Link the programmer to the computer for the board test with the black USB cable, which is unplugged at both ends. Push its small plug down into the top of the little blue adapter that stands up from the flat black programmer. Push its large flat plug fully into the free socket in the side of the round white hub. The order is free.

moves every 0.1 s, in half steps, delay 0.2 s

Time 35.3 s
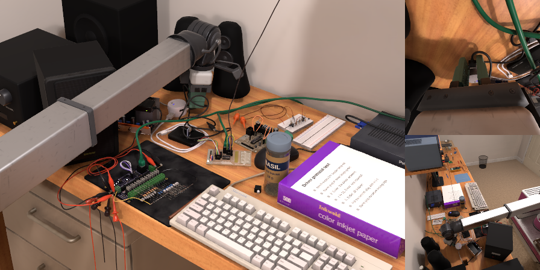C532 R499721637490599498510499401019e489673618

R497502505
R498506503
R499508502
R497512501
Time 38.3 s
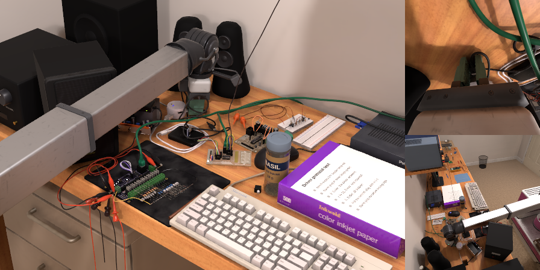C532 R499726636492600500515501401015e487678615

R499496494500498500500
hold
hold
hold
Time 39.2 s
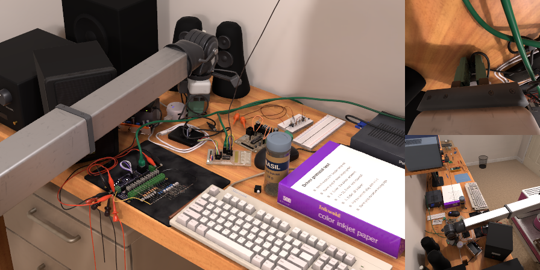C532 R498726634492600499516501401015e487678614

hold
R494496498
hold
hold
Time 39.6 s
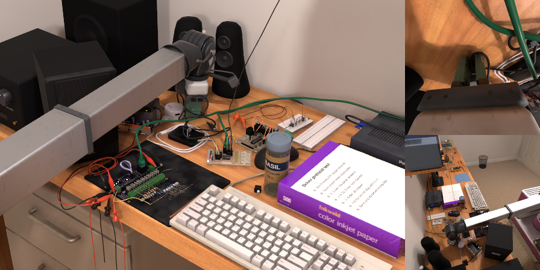C532 R497726634492600499516501401015e486678613

hold
R498496499500500500510
R498496499500500500505
hold
hold
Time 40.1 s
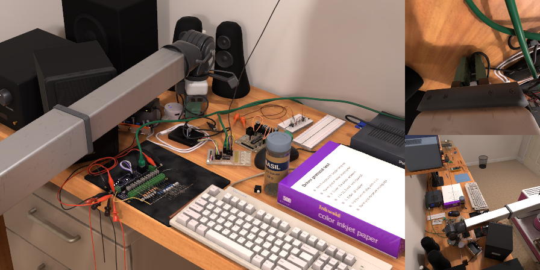C532 R496726634492600499516501401025e485678613

hold
hold
R498492499
R498486499501498503500
R502478501501498506500
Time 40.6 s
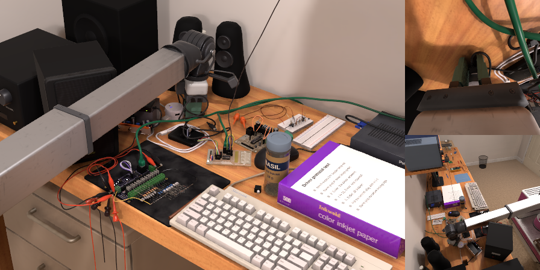C532 R496726634492600499516501401020e485678613

R505472503503498509500
R505472506505500511500
R508476510508500513500
R505482513508500513500
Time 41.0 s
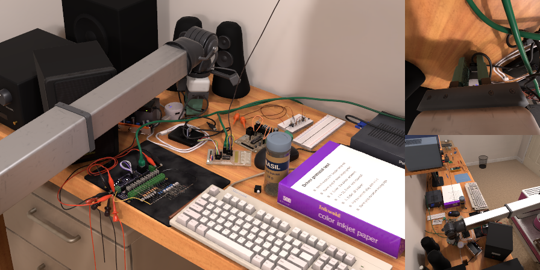C532 R497722634487599501517503402020e489674613

R503488514508498513500
R499492512506498509500
R498494506504500505500
hold
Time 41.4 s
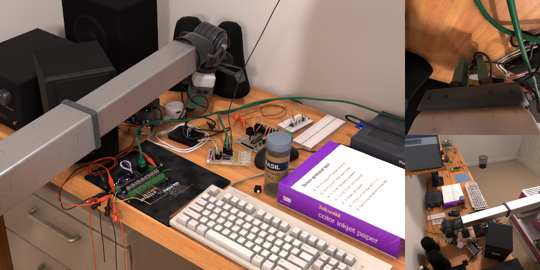C532 R498720637479598506518510402020e494673614

hold
hold
R496496499498500506500
R492496502498498511500
R491496506497498515500
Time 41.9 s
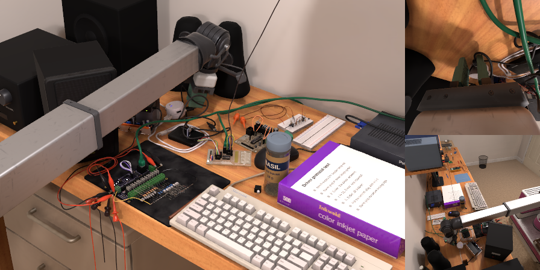C532 R498720637477597507517511402020e494673614

R489496509496498519500
R487496508498498518500
R484496506498498513500
R483496500499500509500
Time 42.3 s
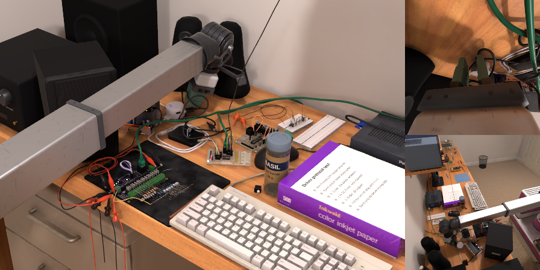C532 R497720638466594504517510402020e498675617

R487498501
R491498499
hold
hold
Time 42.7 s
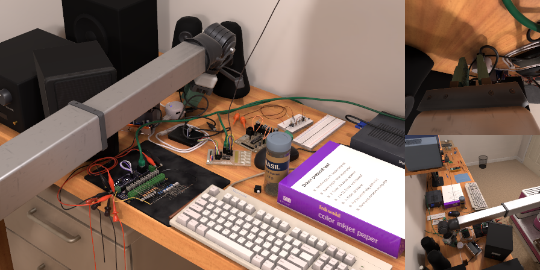C532 R494720639461592503517511402020e497676617

hold
R498496506502492501500
R498496511502486501500
R494498515504480501500
R493502514506478499500
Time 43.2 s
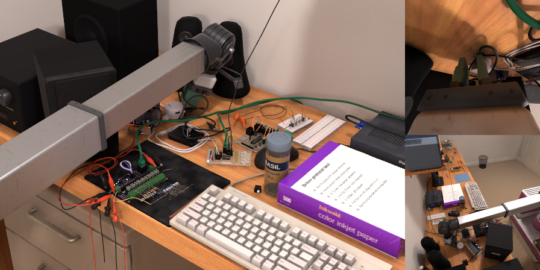C532 R494720640461592503520511403020e498676619

R495508511504484498500
R497512505501492498500
R497512501501498498500
R498508499
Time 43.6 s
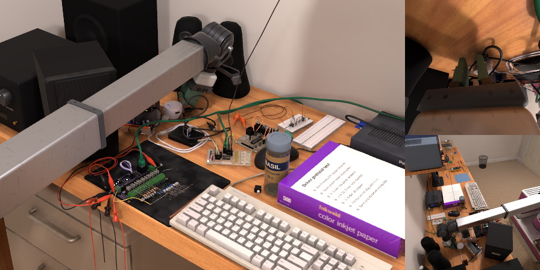C532 R493721642461592500532514406020e497678622

R498502499
hold
hold
R503490502500502500500
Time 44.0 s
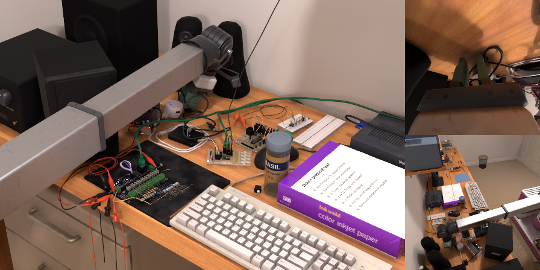C532 R493723642461592500532514406020e497679622

R509478504500508500500
R515466506501516498500
R514460505501526496500
R508456506501542491500
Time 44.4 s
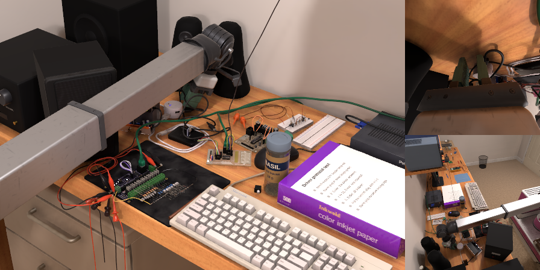C532 R494721643461592502529514405020e498676622

R501454506501556488503
R496460502495564489500
R494470501486566495500
R493480500479564503500
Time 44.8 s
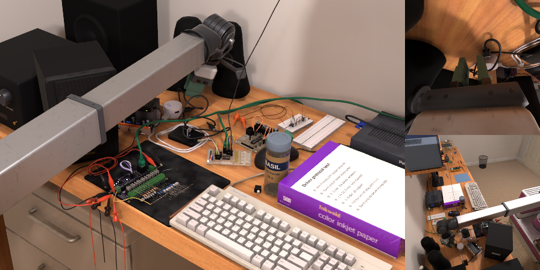C532 R496713644469594513499513401023e495668617

R490486500473564508503
R488488499472564510500
R488488499472564510500
R488488497476564510500
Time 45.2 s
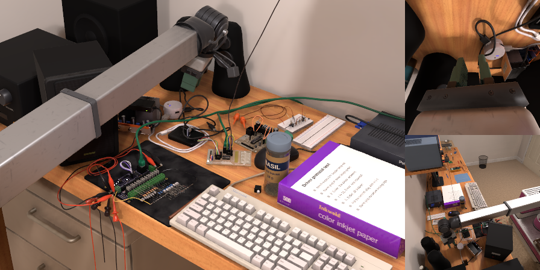C532 R495710644473596510455497411026e493665619

R487492498482566509500
R488494497490566508500
R489494498495562504503
R492494497498552503500
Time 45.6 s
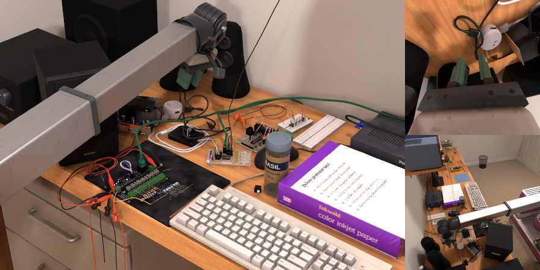C532 R493709644471595509421481441026e492664618

R491496499499538502500
R494496498499522502500
R497496501500508500500
hold
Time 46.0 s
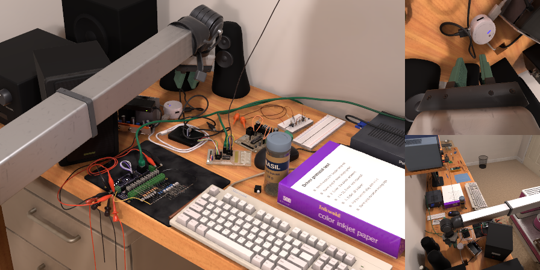C532 R491709643473595516407479470029e489664615

hold
hold
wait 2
R494500505507504500497
R491504513515508503500
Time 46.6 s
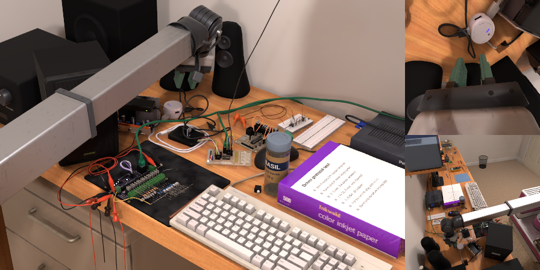C532 R491709643473595517407479472029e489664615

R490512515517510504500
R490518515512508503497
R489524509507504500500
R491526506503502499496
